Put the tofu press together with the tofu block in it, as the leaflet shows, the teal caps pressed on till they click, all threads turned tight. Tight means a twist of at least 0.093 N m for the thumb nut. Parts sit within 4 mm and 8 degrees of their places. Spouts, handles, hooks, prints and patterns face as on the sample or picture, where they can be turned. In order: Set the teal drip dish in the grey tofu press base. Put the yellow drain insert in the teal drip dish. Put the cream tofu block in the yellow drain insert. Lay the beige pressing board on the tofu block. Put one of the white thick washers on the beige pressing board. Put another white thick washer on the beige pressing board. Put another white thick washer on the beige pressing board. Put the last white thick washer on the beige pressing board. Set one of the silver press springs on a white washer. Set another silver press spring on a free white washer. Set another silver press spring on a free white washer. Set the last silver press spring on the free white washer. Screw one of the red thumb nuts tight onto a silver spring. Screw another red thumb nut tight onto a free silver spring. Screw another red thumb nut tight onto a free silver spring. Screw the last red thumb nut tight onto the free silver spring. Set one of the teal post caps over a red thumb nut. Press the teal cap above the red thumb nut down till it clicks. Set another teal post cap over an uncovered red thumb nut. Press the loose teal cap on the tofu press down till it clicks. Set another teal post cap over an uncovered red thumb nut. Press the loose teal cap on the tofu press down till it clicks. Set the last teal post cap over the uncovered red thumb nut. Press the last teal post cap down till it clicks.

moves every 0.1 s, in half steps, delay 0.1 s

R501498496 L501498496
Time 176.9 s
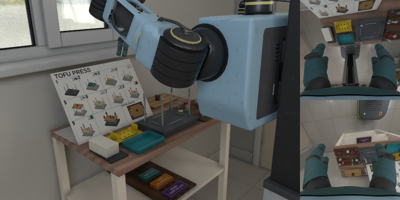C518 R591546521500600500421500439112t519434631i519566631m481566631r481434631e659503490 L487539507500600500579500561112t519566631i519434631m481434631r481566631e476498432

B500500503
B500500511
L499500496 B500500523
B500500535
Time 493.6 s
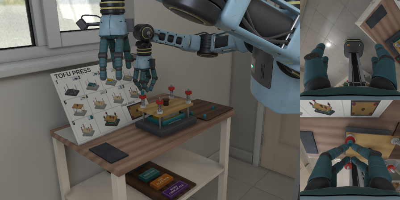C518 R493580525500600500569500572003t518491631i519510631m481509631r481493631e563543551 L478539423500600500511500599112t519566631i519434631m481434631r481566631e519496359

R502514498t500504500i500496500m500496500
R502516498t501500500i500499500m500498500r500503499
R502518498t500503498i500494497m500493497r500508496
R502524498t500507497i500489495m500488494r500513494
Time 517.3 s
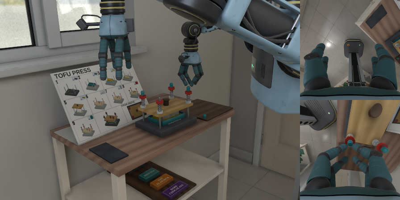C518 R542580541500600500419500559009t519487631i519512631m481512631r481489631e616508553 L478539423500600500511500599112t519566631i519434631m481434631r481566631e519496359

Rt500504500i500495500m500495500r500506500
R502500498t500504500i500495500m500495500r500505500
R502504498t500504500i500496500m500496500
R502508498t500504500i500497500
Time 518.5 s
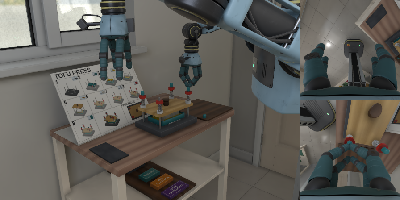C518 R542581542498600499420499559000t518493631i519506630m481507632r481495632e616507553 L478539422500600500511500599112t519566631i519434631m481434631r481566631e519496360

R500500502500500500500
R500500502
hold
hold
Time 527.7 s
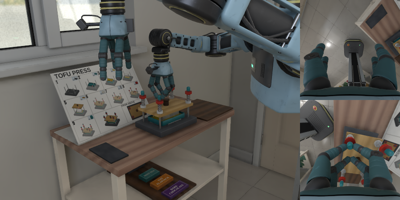C518 R510584513501600501420500560011t518487631i519514631m481507630r481495631e572544555 L478539423500600500511500599112t519566631i519434631m481434631r481566631e519496359

Rt500497500i500503500m500503500r500497500
Rt500495500i500505500m500505500r500495500
Rt500492500i500507500m500510500r500487500
Rt500496500i500504500
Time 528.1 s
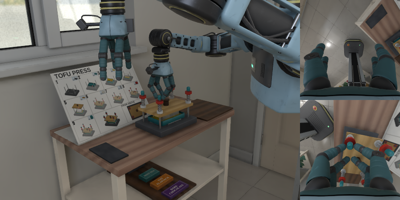C518 R510584513501600501420500560019t518483631i519518631m481511631r481491631e572544555 L478539423500600500511500599112t519566631i519434631m481434631r481566631e519496359

Ri500501500m500507500r500491500
hold
hold
R500490498
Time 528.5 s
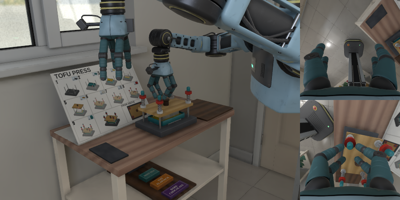C518 R510584513501600501420500560024t518480631i519520631m481519631r481481631e572544555 L478539423500600500511500599112t519566631i519434631m481434631r481566631e519496359

R500480498t500504501i500495500m500496501r500505500
R501474496
R503472496t500504500i500495500m500495500r500505500
R503480496t500506500i500495500m500494500r500505500
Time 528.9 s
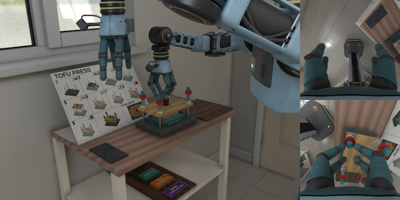C518 R510581513501600501420500560017t518483631i519516631m481517632r481484631e572543554 L478539423500600500511500599112t519566631i519434631m481434631r481566631e519496359

Rt500506500i500495500m500494500r500505500
R502494498t500505500i500495500m500494500r500505500
Rt500506500i500495500m500494500r500505500
Rt500506500i500495500m500494500r500505500
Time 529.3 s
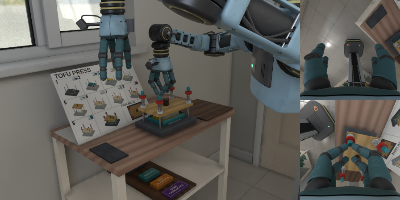C518 R510580513501600501420500560005t518489631i519511631m481510631r481490631e571543554 L478539423500600500511500599112t519566631i519434631m481434631r481566631e519496359

R502500498t500506500i500495500m500495500r500505500
R502504498t500502499i500497499m500497499r500503499
R502508498t500506497i500491496m500491496r500509496
R502514498t500504498i500493497m500493497r500507497
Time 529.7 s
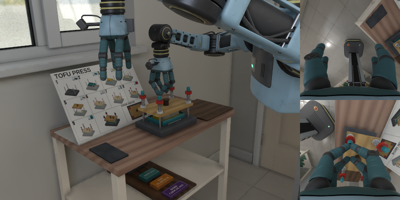C518 R510580513501600501420500560000t518494631i519507631m481506632r481493631e571543554 L478539423500600500511500599112t519566631i519434631m481434631r481566631e519496359

R502516498
R502520498t500505498i500492497m500492497r500508497
R500526498t500506498i500491497m500490496r500510496
R500530500
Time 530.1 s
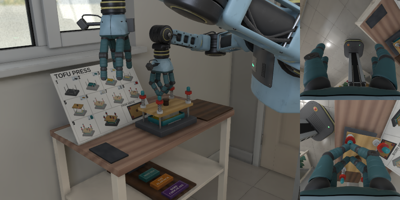C518 R510581513500600500420500560000t518495631i519507631m481506631r481494631e572543555 L478539422500600500511500599112t519566631i519434631m481434631r481566631e519496359

R502530500
R500532500
R500532500
hold
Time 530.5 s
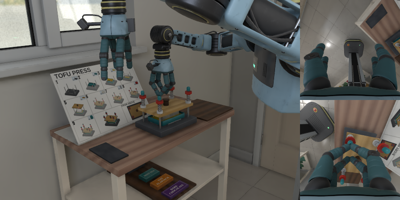C518 R510581513499600500420499560000t518495630i519507631m481506632r481494631e572543555 L478539422500600500511500599112t519566631i519434631m481434631r481566631e519496359

R498502502500500500500
hold
hold
hold
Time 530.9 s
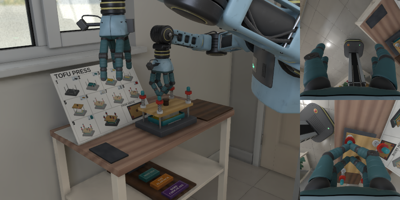C518 R510581513498600499420499560000t518494631i519506631m481506632r481494631e573543555 L478539423500600500511500599112t519566631i519434631m481434631r481566631e519496359

Ri500492496
R502502500
R502500500
R502498500m500491496r500509496
R502496498
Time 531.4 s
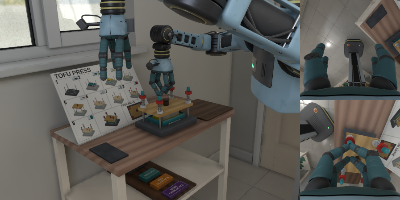C518 R510581513498600499420499560000t518494631i519506631m481506632r481494631e573542555 L478539423500600500511500599112t519566631i519434631m481434631r481566631e519496359

R502488498500500498500 L502500498
R503476494t500505498i500493497m500492496r500508497
R500458484t500494500i500504499m500504499r500496499e479492495
R499442465t500477501i500522501m500522501r500478501e463482491
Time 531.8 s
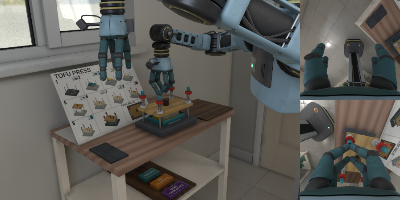C518 R510579513499600499420500560000t518495631i519506631m481506632r481494631e572542555 L478539423500600500511500599112t519566631i519434631m481434631r481566631e519496359

R495432439t500470500i500531500m500531500r500469500e442472483
R492428416t500475499i500527500m500527500r500473500e425462475
R490430400e416452467
R491434396e418444464
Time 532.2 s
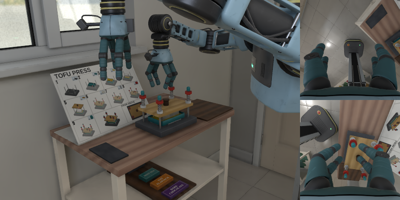C518 R509570505499600499420500560048t518467632i519531632m481531632r481469632e564539553 L478539423500600500511500599112t519566631i519434631m481434631r481566631e519496359

R494442404m500503499e427442461
R496452419e442444465 Le498502502
R497466441e458456472
R498478461e472470482
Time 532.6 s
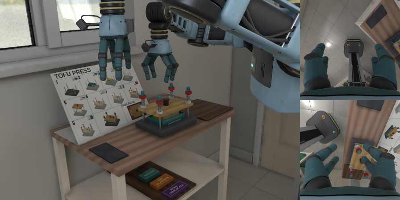C518 R507560490499600500420500560060t518462631i519538631m481538631r481462631e552529547 L478539423500600500511500599112t519566631i519434631m481434631r481566631e519496359

R499488480e489478490
Re497480495
hold
hold
